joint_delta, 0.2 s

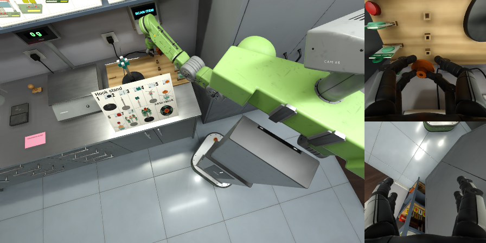R joints 2 8 74 25 129 136 38, 578 -212 142, 0 0 -100, 0 100 0, 126, tips 18 -74 147, 18 74 147, -18 74 147, -18 -74 147. L joints 83 22 50 40 54 -129 -77, 184 757 155, 14 13 -98, -73 68 -1, 35, tips 18 26 147, 18 -25 147, -18 -25 148, -18 9 143. Torso joints 821. Base. Camera -322 165 1032, 24 20 -95, 58 -81 -2

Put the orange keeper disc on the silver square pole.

R499501499500500500501500 L531481599461542439662501i500500500m500509498r500492497 B500500500
